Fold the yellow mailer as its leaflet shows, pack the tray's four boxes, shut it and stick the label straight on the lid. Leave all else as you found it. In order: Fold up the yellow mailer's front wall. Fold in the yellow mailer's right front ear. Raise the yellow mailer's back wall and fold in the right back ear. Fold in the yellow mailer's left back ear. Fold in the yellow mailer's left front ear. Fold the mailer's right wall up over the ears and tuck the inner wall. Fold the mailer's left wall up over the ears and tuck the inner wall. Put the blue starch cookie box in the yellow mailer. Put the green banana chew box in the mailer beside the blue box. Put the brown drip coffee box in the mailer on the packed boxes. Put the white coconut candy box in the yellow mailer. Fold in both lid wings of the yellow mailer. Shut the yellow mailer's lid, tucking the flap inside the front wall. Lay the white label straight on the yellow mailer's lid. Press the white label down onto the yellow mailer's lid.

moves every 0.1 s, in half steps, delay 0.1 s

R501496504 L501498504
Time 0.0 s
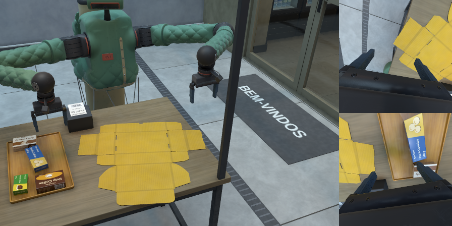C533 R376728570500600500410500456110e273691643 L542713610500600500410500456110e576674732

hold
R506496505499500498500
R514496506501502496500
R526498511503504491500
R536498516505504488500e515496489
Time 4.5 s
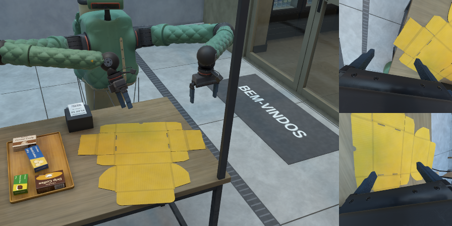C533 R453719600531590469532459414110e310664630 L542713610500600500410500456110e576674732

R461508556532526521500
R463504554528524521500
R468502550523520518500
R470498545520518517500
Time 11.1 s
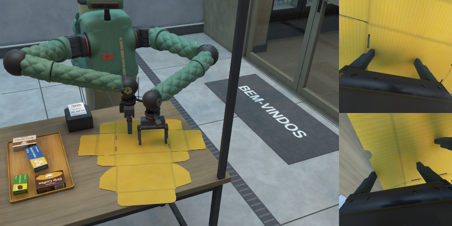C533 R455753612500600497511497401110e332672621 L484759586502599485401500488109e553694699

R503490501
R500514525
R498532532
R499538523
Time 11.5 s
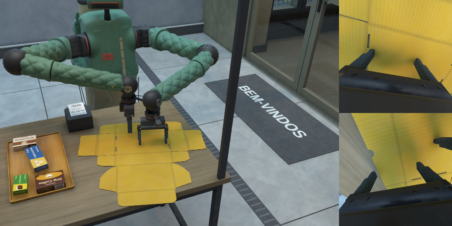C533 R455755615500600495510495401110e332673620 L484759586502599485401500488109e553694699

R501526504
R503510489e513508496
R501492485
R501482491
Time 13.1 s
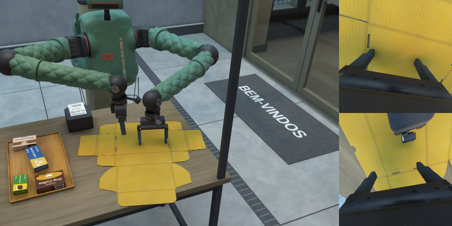C533 R449744593511599496510495401110e321674622 L484759586502599485401500488109e553694700

R499516452
R503524455
R505528463
R505532471
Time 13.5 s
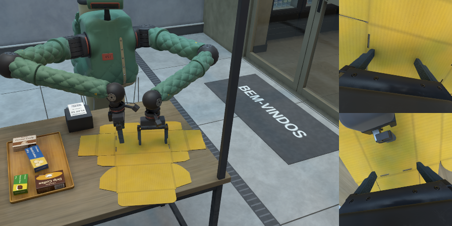C533 R449749583510599497510495401110e324677621 L484759586502599485401500488109e553694700

R504528480e520516491
R502524487
hold
R500502500
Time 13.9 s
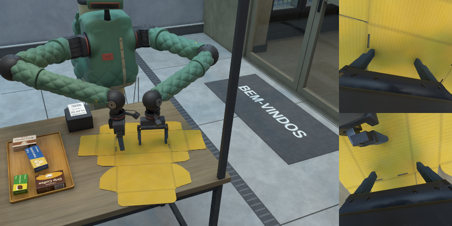C533 R450754579510599496510495401110e325679620 L484759586502599485401500488109e553694700

hold
R501498502
R503496510
R515488548500500506500
R526478588499498511500
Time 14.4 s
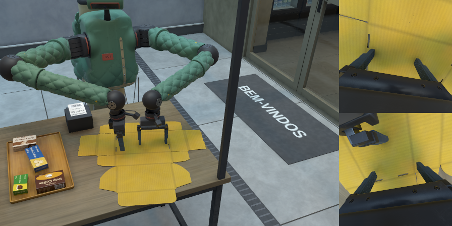C533 R451753583509600496510495401110e326678620 L484759586502599485401500488109e553694700

R529478612499498515500e544466499
R524484616498498513500
R512494618499500509500
R498510608e508498499
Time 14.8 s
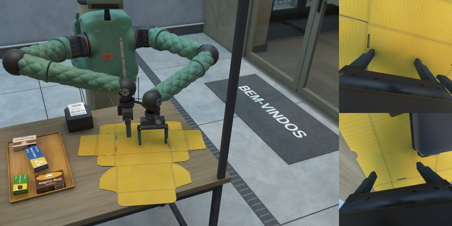C533 R455750606501600495511495401110e331672621 L484759586502599485401500488109e553694700

R493524571
R498534528
R502532506
R503522501
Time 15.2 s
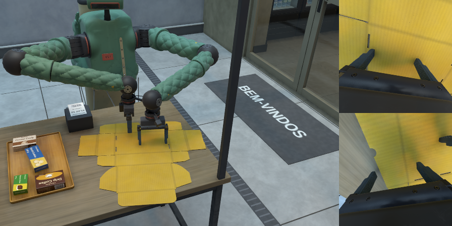C533 R455757615500600495511495401110e332673620 L484759586502599485401500488109e553694700

R501516502
R501516502
hold
hold
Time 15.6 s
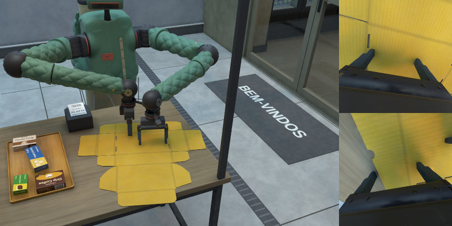C533 R455759615500600496511496401110e332675620 L484759586502599485401500488109e553694700

hold
R502506493
R501508485
R502508480
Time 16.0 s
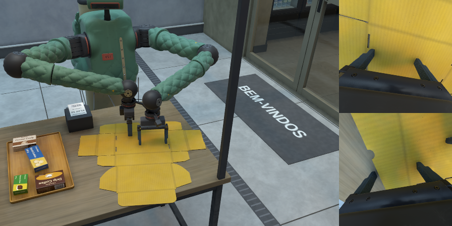C533 R455760615500600497512497401110e332676620 L484759586502599485401500488109e553694700

R503506478e510502497
R503504484
R501502491
R501496491
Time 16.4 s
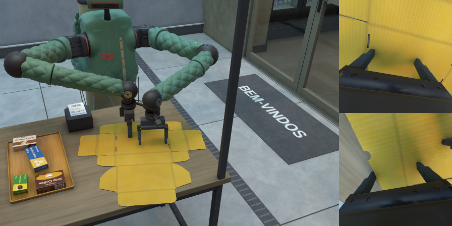C533 R455760613500600497511497401110e333675620 L484759586502599485401500488109e553694699

R501488491
R503480489
R503474489496500499500
R503472489
